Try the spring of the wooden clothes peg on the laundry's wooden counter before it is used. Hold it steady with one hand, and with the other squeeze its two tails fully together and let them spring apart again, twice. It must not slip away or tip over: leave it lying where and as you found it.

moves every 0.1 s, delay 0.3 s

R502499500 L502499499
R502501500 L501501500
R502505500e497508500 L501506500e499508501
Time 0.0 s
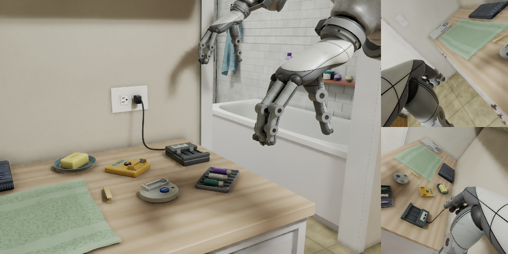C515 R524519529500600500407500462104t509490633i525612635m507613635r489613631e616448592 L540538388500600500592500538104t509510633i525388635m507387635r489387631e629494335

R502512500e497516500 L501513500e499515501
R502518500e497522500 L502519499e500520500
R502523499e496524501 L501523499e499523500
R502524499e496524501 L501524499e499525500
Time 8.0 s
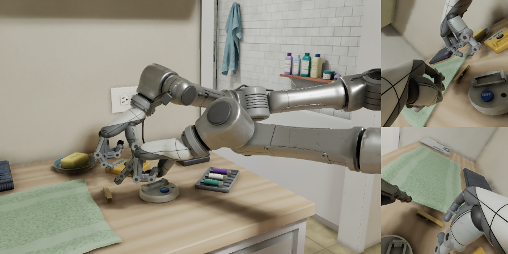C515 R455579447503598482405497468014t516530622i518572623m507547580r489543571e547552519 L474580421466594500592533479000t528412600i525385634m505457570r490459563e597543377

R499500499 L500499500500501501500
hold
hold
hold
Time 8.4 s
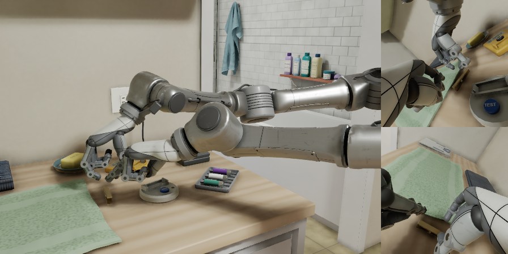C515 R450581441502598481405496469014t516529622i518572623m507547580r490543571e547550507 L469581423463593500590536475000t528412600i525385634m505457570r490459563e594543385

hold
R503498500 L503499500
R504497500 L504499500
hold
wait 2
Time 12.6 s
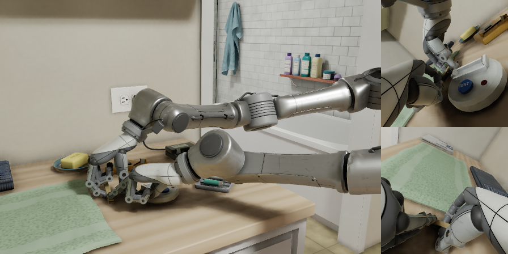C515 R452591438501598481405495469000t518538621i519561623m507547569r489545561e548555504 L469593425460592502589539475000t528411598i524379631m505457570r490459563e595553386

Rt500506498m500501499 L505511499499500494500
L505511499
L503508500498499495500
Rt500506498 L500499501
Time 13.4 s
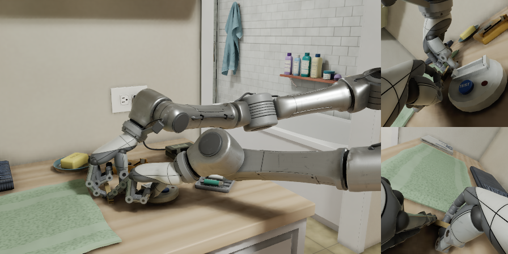C515 R452591438501598480405495469000t518539621i519561623m507549568r489547560e548556505 L469593425463593502590536475000t528411597i524380632m505457570r490459563e594552387

Rt500507498 L502496500
Rt500507498 L504506499e499502503
Rt500507498 L505514498e500507501
Rt500507498 L505516498
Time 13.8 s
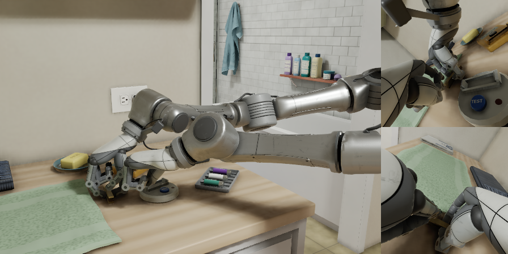C515 R451591438501598480405495469000t518538621i519561623m507549567r489547560e548556505 L468587426465594500591534475000t528412598i525383633m505457570r490459563e593547390

Rt500507498 L506516498
Rt500507498 L506515498
Rt500505499i501494498 L506515498
Rt499506498i501493497 L504514499
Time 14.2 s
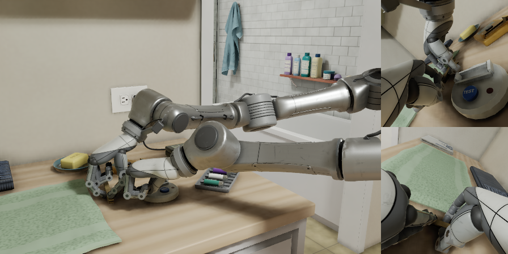C515 R451591438501598480405495469000t518538621i519561623m507549567r489547560e548556505 L469592426465594500591534475000t528412598i524382633m505457570r490459563e593549389

Rt500506498
Rt500506498
Rt500506498
Rt500506498 L503507500
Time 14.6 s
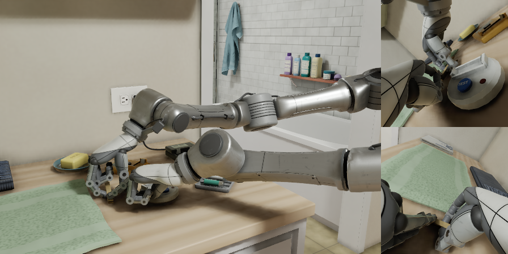C515 R452591438501598480405495469000t518539622i519561623m507549567r489547560e548556505 L470594425462593501590537475000t528411596i524375629m505457570r490459563e594552386

Rt500506498 L500498501
Rt500506498 L498488501
Rt499507498 L499481501
Rt499507498 L501478500
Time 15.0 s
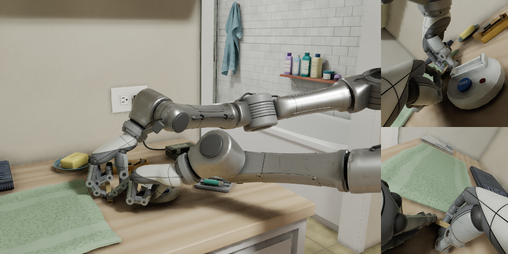C515 R452591438501598480405495470000t518538621i519561623m507549567r489547560e548556505 L470594425462593502590537475000t528410596i524375630m505457570r490459563e595553386

Rt499507498 L503485498
Rt499507498
Rt499507498
Rt499507498
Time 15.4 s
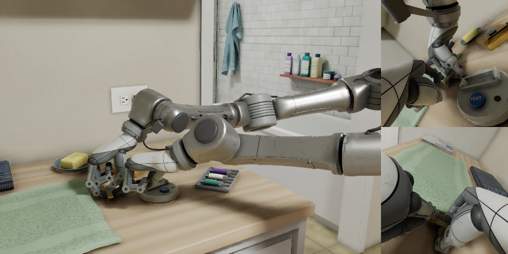C515 R451591438501598480405495469000t518538621i519561623m507549567r489547560e548556505 L469587425465594501591534475000t528412598i524383633m505457570r490459563e593547389

Rt500505499i501495498 L503497500
Rt500502499i500498499 L505490497
Rt500499500i500501500 L508480493e503488490
L514472489e505483480
Rt500499500i500501500 L519468486e509481472
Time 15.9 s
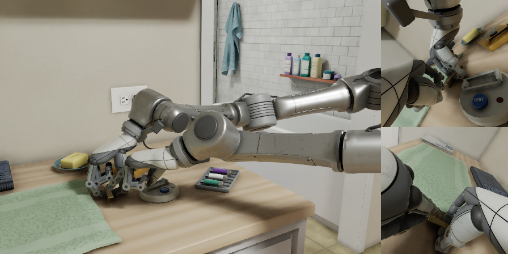C515 R451591437501598480405495469000t518538621i519561623m507549567r489547560e548556505 L469586425465594500591534475000t528412598i524383633m505457570r490459563e593546388

Rt500499500i500501500 L520470486
R502500500t499496500i499503500 L518474488
Rt499491501i499509500m500499504r500499503 L514479491
R502498500t498489501i498512500m500498507r500499506e500495495 L510486494
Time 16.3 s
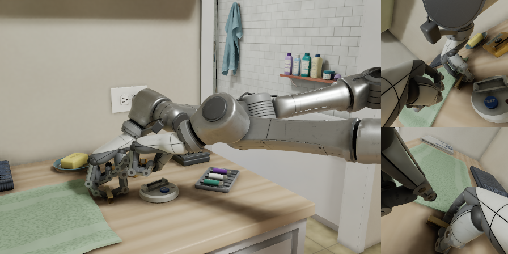C515 R451591437501598480405495469002t518537621i519562623m507549567r489547560e548556505 L474576421465594500591534475000t528412598i524383633m505457570r490459563e596539378

R502493501t498489502i499510501m500498508 L505492497
R502485502t498491502i499502501m500500507r500499506
R502475504t500499501i500499501m500500505r501498505
R502466507t500504500i500498500m500501504
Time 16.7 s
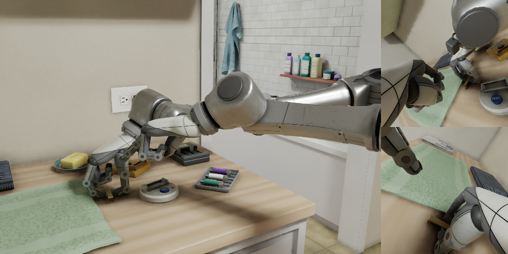C515 R451591437501598480405495469012t517531621i518571623m507547571r489546563e548555505 L479567417465594500591534475000t528412598i524383633m505457570r490459563e600534370

R501461512m500500502r500499502 L503499500
R501460516t501504500
R501464515r500500501
R501473511
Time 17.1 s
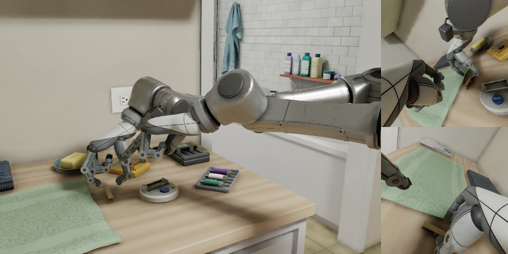C515 R451582439501598480405495469018t516526623i517573624m507547579r489544570e547551507 L479566417465594500591534475000t528412598i524383633m505457570r490459563e600533370

R501485506
R502495501
hold
hold
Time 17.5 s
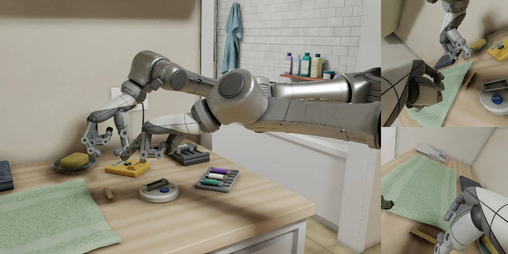C515 R451567445501598480405495469014t516529623i517573624m507547580r489544571e547543510 L479566417465594500591533475000t528412598i524383633m505457570r490459563e600533370

hold
hold
hold
hold
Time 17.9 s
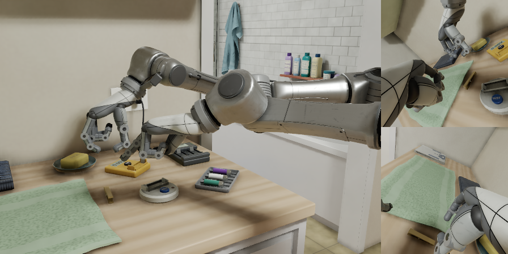C515 R450566445501598480405495469014t516530623i517573624m507547580r489544571e547543510 L479566417465594500591533475000t528412598i524383633m505457570r490459563e600533370

hold
hold
hold
hold
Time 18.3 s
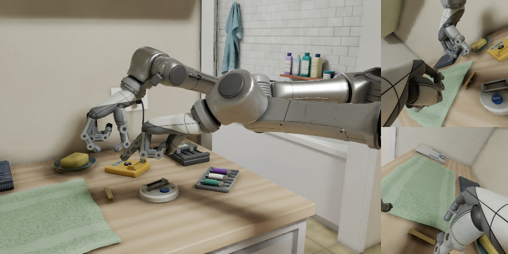C515 R450566445501598480405495469014t516530623i517573624m507547580r489544571e547543510 L479566417465594500591533475000t528412598i524383633m505457570r490459563e600533370

hold
hold
hold
hold
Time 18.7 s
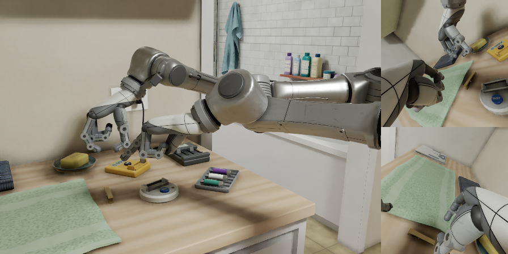C515 R450566445501598480405495469014t516530623i517573624m507547580r489544571e547543510 L479566417465594500591533475000t528412598i524383633m505457570r490459563e600533370

done
